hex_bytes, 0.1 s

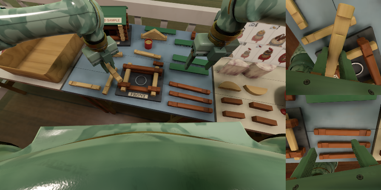R 215 318 257, 0 100 0, 100 0 -2, 72. L -150 366 285, 0 100 -1, 77 1 64, 23. Base. Camera 1323, 0 92 39, 100 0 0

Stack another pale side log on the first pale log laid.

8338BE7F57FD8057D158C7768A67FF80B7FF8D5FFF800800800
